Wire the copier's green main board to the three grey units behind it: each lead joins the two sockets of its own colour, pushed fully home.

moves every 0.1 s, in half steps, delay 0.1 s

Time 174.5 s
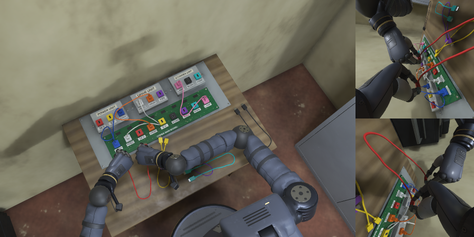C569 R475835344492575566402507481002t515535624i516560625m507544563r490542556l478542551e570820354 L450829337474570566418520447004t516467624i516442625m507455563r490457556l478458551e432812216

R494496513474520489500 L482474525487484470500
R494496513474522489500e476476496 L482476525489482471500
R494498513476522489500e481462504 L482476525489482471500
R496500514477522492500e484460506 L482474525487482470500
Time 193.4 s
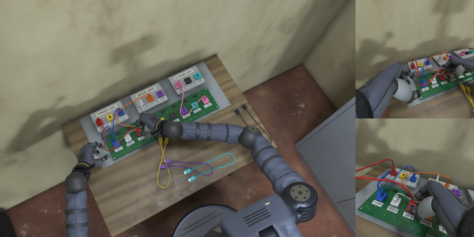C569 R466858372456588482453494588002t516535624i516560625m507545563r490543556l478542551e579826356 L433833340549583527548501412013t515473624i515433625m507456574r490460566l479461559e430812228

hold
hold
R501512498502502490500
R503512499506504481500
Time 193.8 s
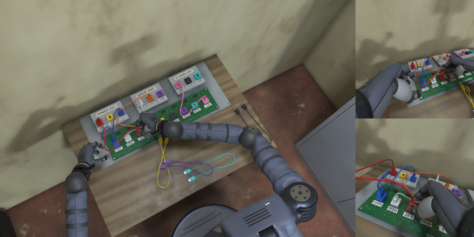C569 R466858372457589483453494588002t516535624i516560625m507545563r490543556l478542551e579826356 L433833340548583527548501412013t515473624i515433625m507456574r490460566l479461559e430812228

R503510499510504478500
R504510500511502476500
hold
R504510502502502495500
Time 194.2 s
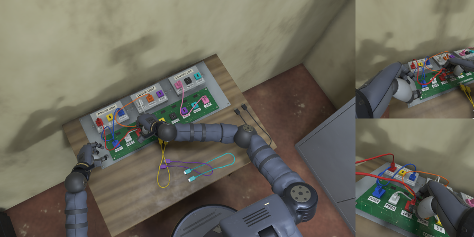C569 R466859372471595490453495588002t516535624i516561625m507545563r490543556l478542551e574822355 L433833340549583527548501412013t515473624i515433625m507456574r490460566l479461559e430812228

R499508497
R494510495
hold
hold
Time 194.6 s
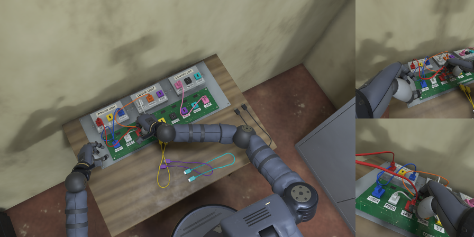C569 R466859372471595491453494588002t515535624i516560625m507545563r490543556l478542551e572821355 L433833340548583527548501412013t515473624i515433625m507456574r490460566l479461559e430812228

hold
hold
hold
hold
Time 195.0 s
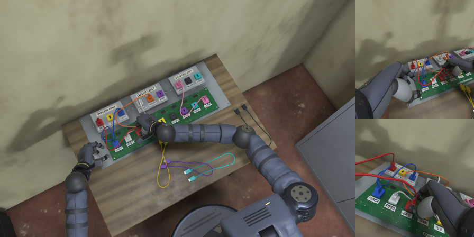C569 R466859372472595491453494588002t515535624i516560625m507545563r490543556l478542551e572821355 L433833340548583527548501412013t515473624i515433625m507456574r490460566l479461559e430812228

hold
hold
hold
hold
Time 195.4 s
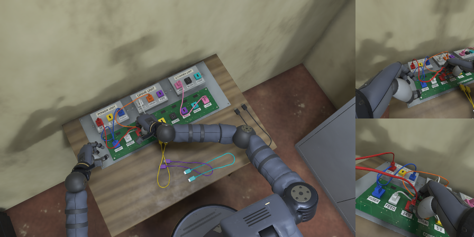C569 R466859372472595491453494588002t515535624i516560625m507545563r490543556l478542551e572821355 L433833340548583527548501412013t515473624i515433625m507456574r490460566l479461559e430812228

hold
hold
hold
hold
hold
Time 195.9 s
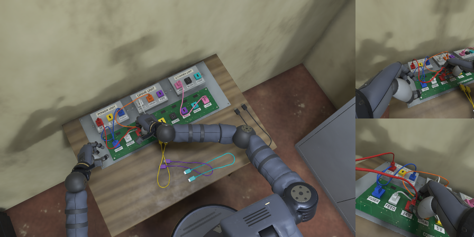C569 R466859372472595491454494588002t515535624i516560625m507545563r490543556l478542551e572821355 L433833340548583527548501412013t515473624i515433625m507456574r490460566l479461559e430812228

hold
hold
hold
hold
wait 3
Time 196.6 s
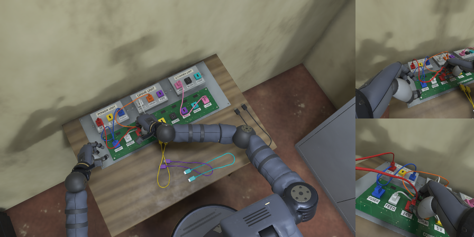C569 R466859372472595491454494588002t514535624i516560625m507545563r490543556l478542551e572821355 L433833340549583527548501412013t515473624i515433625m507456574r490460566l479461559e430812228

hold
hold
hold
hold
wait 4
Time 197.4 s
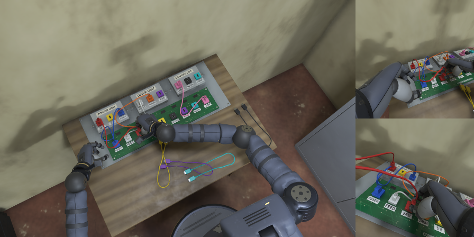C569 R466859372472595491454494588002t514535624i516560625m507545563r490543556l478542551e572821355 L433833340549583527548501412013t515473624i515433625m507456574r490460566l479461559e430812228

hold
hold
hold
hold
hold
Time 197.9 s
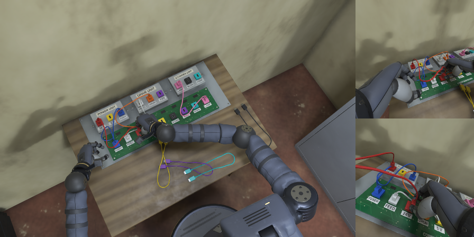C569 R466859372472595491454494588002t513535624i516560625m507545563r490543556l478542551e572821355 L433833340549583527548501412013t515473624i515433625m507456574r490460566l479461559e430812228

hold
R500512496502502496500
R501518494505504494500
R499518493507506494500
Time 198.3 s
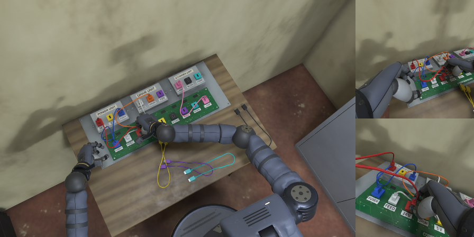C569 R466859372472596492454494589002t513535624i516560625m507545563r490543556l478542551e572821354 L433833340548583527548501412013t515473624i515433625m507456574r490460566l479461559e430812228

R501522494505506494500e489498495
R502526496502504495500
R501526498
R503526499
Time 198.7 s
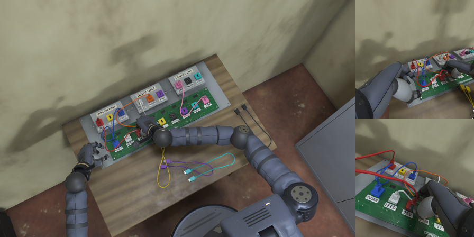C569 R465860371475597498457491590002t514536624i516561625m507545563r490543556l478542551e569820354 L433833340548583527548501412013t515473624i515433625m507456574r490460566l479461559e430812228

hold
hold
hold
hold
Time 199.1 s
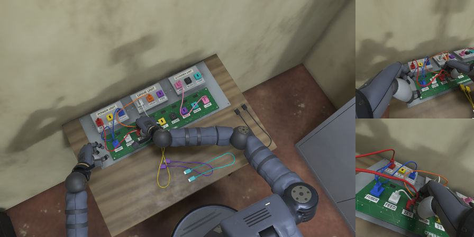C569 R465861371476597498457491590002t514536624i516561625m507545563r490543556l478542551e569821353 L433833340548583527548501412013t515473624i515433625m507456574r490460566l479461559e430812228

hold
R501514498
R500506500t505534483
R500506500t504525489i505474488m500500502r500499502l500499501
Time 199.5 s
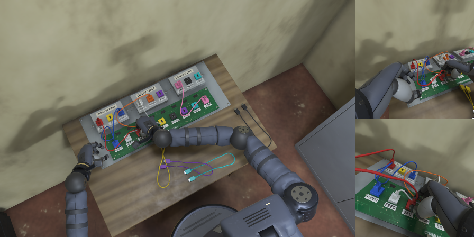C569 R465861371476597498457491590002t514536624i516561625m507545563r490543556l478542551e569820353 L433833340548583527548501412013t515473624i515433625m507456574r490460566l479461559e430812228

Rt502508497i501490497m500498507r500499504l501499503
Rt501495500i500503500m499499510r500497507l501498507
Rt501494500i500504500m499499508r500498508l500498505
Rt501494500i500504500m500500505r500499505l500499504
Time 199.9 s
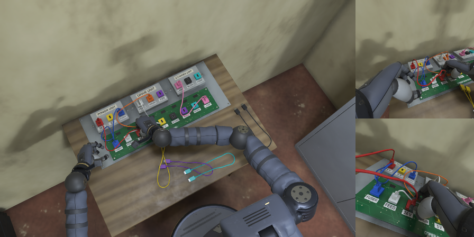C569 R465861372476597498457492590004t514533624i515561625m507543569r490541560l479540554e569820353 L433833340549583527548501412013t515473624i515433625m507456574r490460566l479461559e430812228

R501504498t500496501i499504501m500500502r500500502l500499504
R500500500495498502500t500499501r500500501l500500504
R500494500491496505500m500500501r500500501l500500505
R501490503488494508500t500501500
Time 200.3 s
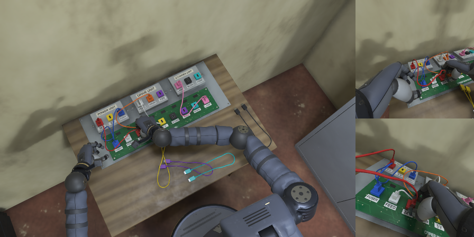C569 R465861371476597496456493590012t515528625i515566626m506543574r490540565l479539559e569820354 L433833340549583527548501412013t515473624i515433625m507456574r490460566l479461559e430812228

R501486503487494510500i499500500
R501484503487494510500i500499500
R499484502490496507500l501500500
R499492502494498504500i500498500l500500499
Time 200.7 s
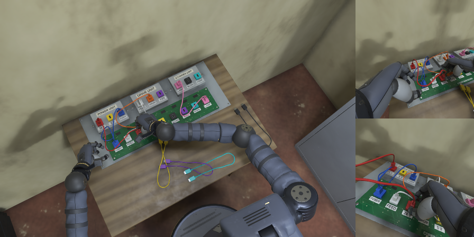C569 R465858372471595487453498588011t515529625i515567626m506543574r490540566l479539562e572820355 L433833340549583527548501412013t515473624i515433625m507456574r490460566l479461559e430812228

R500496500l500500498
hold
Ri500499499l500500498
hold
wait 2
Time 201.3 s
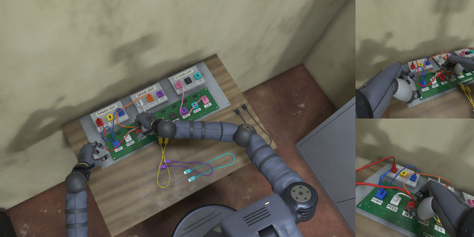C569 R465856372470594484452500588010t515529625i515564625m506543574r490540566l478539560e573820355 L433833340549583527548501412013t515473624i515433625m507456574r490460566l479461559e430812228

R502502501
Rt500505500i500497500
Ri500496500
Rt500505500
Rt500505500i501496500
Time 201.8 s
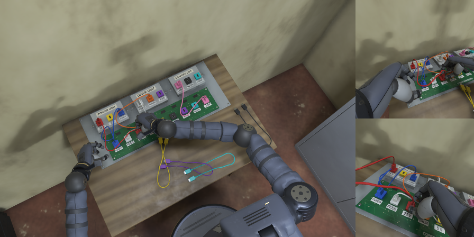C569 R465857372470594484452500588004t515533625i515561625m506543574r490540566l478539560e573820356 L433833340549583527548501412013t515473624i515433625m507456574r490460566l479461559e430812228

Rt500505500i501496500
Rt500505500i501496500
Rt500504499i500497499
Rt501507497i501494497m500500498r500500498l501501498
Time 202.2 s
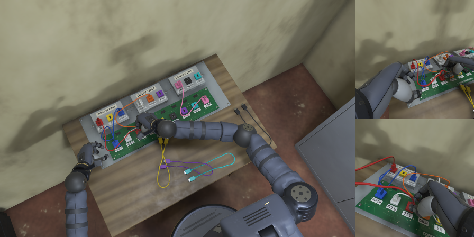C569 R465857372470594484452500588000t515537625i516558626m506543574r490540566l478539560e573820356 L433833340549583527548501412013t515473624i515433625m507456574r490460566l479461559e430812228

R502502501t501508497i501493497m500500497r500500497l501500497
R501506503t500510497i501491498m500500497r500500497l501500497
R501510503t500510497i501490498m500500497r500500497l500500497
R502516501t501511497i502489497m500500497r500500497
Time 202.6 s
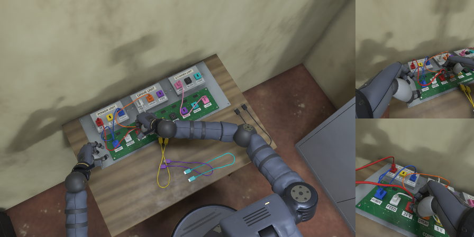C569 R465857372469594484452499588000t516540624i516556625m506543571r490540563l479539557e573820356 L433833340549583527548501412013t515473624i515433625m507456574r490460566l479461559e430812228

R503522499t501512496i502488496m500500497l500501498
R503526499t501514495i502487495m500500497r500501498l500501498
R503528499t501515494i502486494m500500497
R504532500t501516494i502485494m500501498
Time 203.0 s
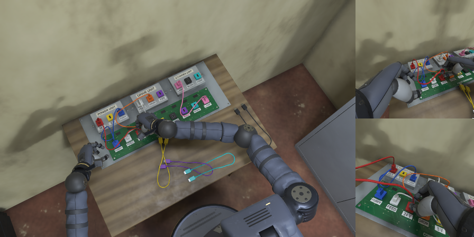C569 R465857372468594485452498588000t516540624i517556625m507544568r490540560l479540554e573821355 L433833340548583527548501412013t515473624i515433625m507456574r490460566l479461559e430812228

R505536498t501517493i503483493r499501499
R504536500498500495500t501518493m500500499
Ri502481492m500500499r500501499l500501499
Rt499519492i500480491r500501499
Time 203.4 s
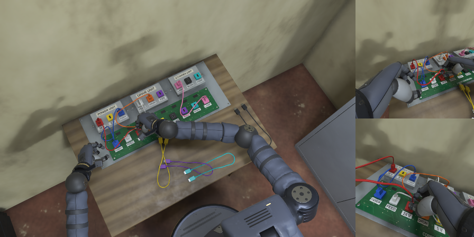C569 R466857372468593485452498588000t519541624i520556625m507544566r490541559l478541553e574822355 L434833340548583527548501412013t515473624i515433625m507456574r490460566l479461559e430812228

Rt500520491i501479490m500500499r500501498
Rt500521491i502478490m500500499l500500499
Rt499522490i500477489m500500498
Rt501523490i503476489r500501499l500500499
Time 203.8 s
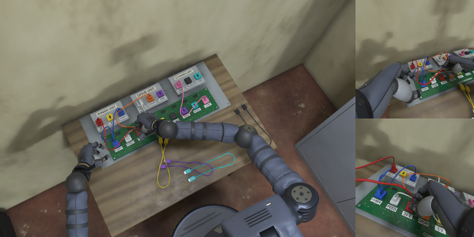C569 R465857372468593485452497587000t517541624i518556625m507544565r490542557l478541552e574822355 L434833340548583527548501412013t515473624i515433625m507456574r490460566l479461559e430812228

hold
hold
R505538502
R505540504
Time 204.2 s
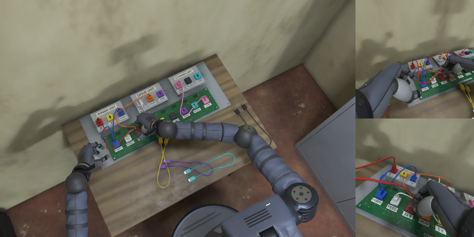C569 R465857372467593485451497587000t516541624i516556625m507544563r490543557l478541552e574822355 L433833340548583527548501412013t515473624i515433625m507456574r490460566l479461559e430812228

hold
hold
hold
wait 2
R501522503t502520491i504479490 L506504496500502500500t500502500i500499500
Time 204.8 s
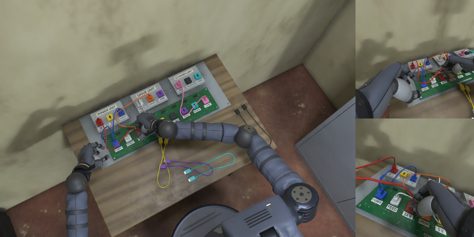C569 R465857372467593485451497587000t516541624i516556625m507544563r490543557l478541552e574822355 L434833340548583527548501412013t515473624i515433625m507456574r490460566l479461559e430812228

R500508500t501507497i502491496m500499503r500498503l501500501 L518504484500504500500
R500506500t500492500i500505500m500499508r500496505l501498506 L535504465500506500500
R500504500t499486501i498510501m500500510r500499505l500498504 L551500450500510500500
R503500499t499485501i498512501r500500503l500499503 L554498447499512502500
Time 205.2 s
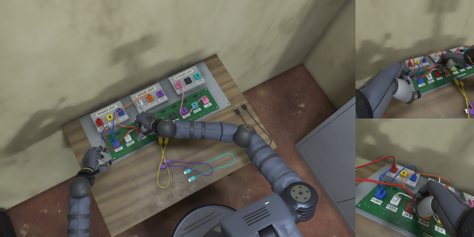C569 R465857372470594484452499588000t516538623i517557624m507543569r490540560l479540555e573821355 L439834334549583526545501411016t515475624i515432625m507456574r490460566l479461559e430810222

R507494503t499490501i498512501r500500502l500500502e506490507 L548498456499514502500
R515478511502496501500t500497500i499505500r500500502 L534496473500514500500
R520462513502490501500t500501500i500501500r500500502 L519494487499514502500
R526448511501480503500i500498500r500500502l501500502 L511494494499514502500
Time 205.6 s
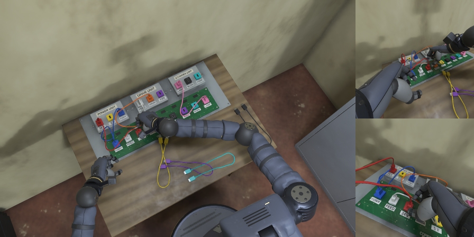C569 R467854373470594484450499586016t515526624i515569626m507544574r490540563l478539558e575819357 L449833326550584521536502407016t515475624i515432625m507456574r490460566l479461559e431805214

R528436506502474505500r500500502 L509492500501514503500
R532432492506470507500 L508494501501512503500
R535434476508466506500i500499500r500500501 L509494500500512500500
R545450459508464506500e556484521 L509492500500514500500
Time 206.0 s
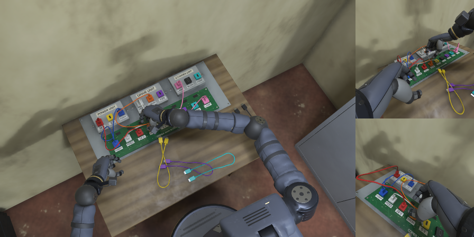C569 R474840372470593481433494574014t515527624i515568626m507544574r490541565l479539559e583815362 L451831325551585516526502404016t515475624i515432625m507456574r490460566l479461559e430806215

R555472441508464506500 L507492499501514503500
R563488432511466505500 L507494499501512503500
R565498428513466506500 L509494500499512502500
R557504436512466508500 L509492500499514502500
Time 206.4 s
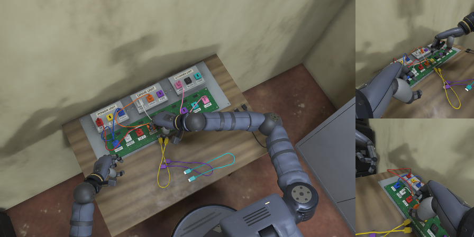C569 R487834359471594481417485553014t515527624i515567626m507544574r490540566l479539559e597814365 L452830325551585511516503401016t515475624i515432625m507456574r490460566l479461559e430807217

R547506449512466508500 L506494501501514503500
R534506463515468507500 L506494501501512503500
R524506476516468507500 L509494500499512502500
R519506482516468507500 L507492499499514502500
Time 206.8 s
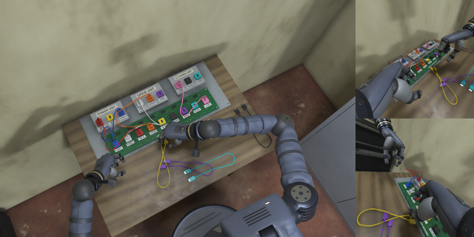C569 R496835349470594485407475528014t515527624i515567626m507544574r490540566l479539559e609816365 L454828325550586506506504400016t515475624i515432625m507456574r490460566l479461559e430808220

R515506485516468507500 L506492501501514503500
R515504485518468508500e525488502 L508494501501514503500
R516504483518470508500 L509494500499512502500
R518506484518470508500 L509492500499512502500
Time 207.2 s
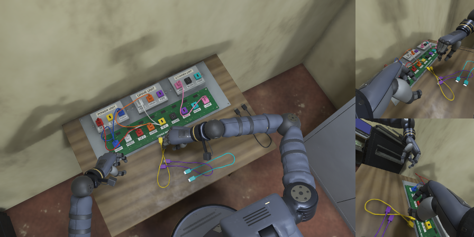C569 R500836346467594490406467501014t515527624i515567626m507544574r490540566l479539559e615815365 L456827325549587501495504400016t515475624i515432625m507456574r490460566l479461559e430810224

R517506486518470508500 L509492500499514502500
R517506486520470509500 L507494499501514503500
R516506483519470511500 L507494499501512503500
R518506484519472511500 L509492500499512502500
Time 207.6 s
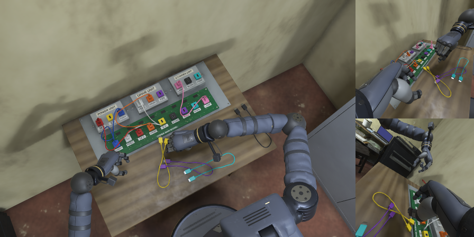C569 R503837343462592496411462474014t515527624i515567626m507544574r490540566l479539559e619814365 L457825324547588496485504401016t515475624i515432625m507456574r490460566l479461559e430810227

R517504486520472509500 L509492500500514500500e498498514
R517504486520470509500 L509494500502514501500
R517506486519470511500 L507494499501512503500
R517506486519470511500 L507492499499512502500
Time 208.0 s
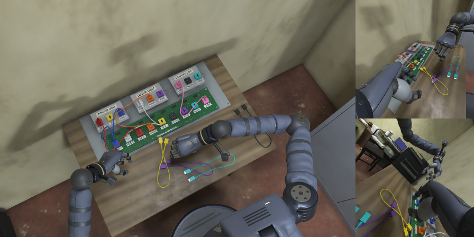C569 R507838340455589501422462450014t515527624i515567626m507544574r490540566l479539559e623814365 L459823324546589492475504403016t515475624i515432625m507456574r490460566l479461559e429810230

R517506486519470511500 L509492500499514502500
R517506486519472511500 L509492500501514503500
R517506486519472511500 L509494500501512503500
R517506486519470511500 L509494500499512502500
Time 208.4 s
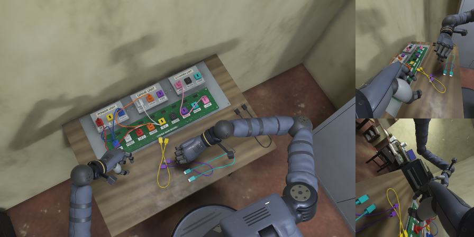C569 R510839337447585503439465429014t515527624i515567626m507544574r490540566l479539559e626815363 L461822324543589487466503406016t515475624i515432625m507456574r490460566l479461559e429810234

R517506486519470511500 L507492499499514502500
R517506486519470511500 L506492501501514503500
R517506486517470512500 L509492500501512503500
R516506488517470512500 L509492500499512502500
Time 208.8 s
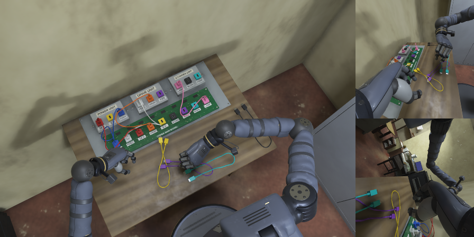C569 R514840333439579502461472413014t515527624i515567626m507544574r490540566l479539559e628818362 L462820324540590483456503410016t515475624i515432625m507456574r490460566l479461559e429811238

R516506488517470512500 L509494500499514502500
R516506488516468514500 L509494500501514503500
R516506488514468513500e501504498 L509492500501514503500
R516506488512468512500 L509492500499512502500
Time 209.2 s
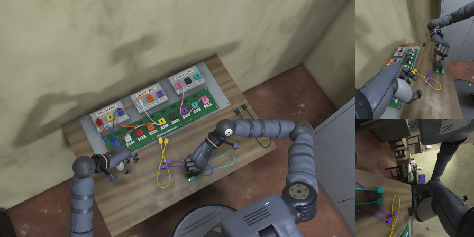C569 R518841330432573496485480403014t515527624i515567626m507544574r490540566l479539559e629820360 L464819323536591480447502415016t515475624i515432625m507456574r490460566l479461559e430810242

R516506489514468513500 L507492499499512502500
R516508488512468512500 L507492499502514501500
R516506489510470511500 L509494500502512501500
R510502493506482507500 L504496500499506502500
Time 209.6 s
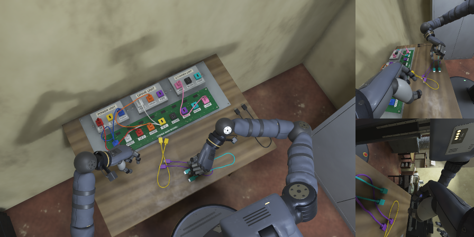C569 R521842327427567485511490401014t515527624i515567626m507544574r490540566l479539559e628822360 L466817323533591476439502421016t515475624i515432625m507456574r490460566l479461559e430810246

R503500497501494503500
hold
hold
R506510496503486503500 L504498500500506500500
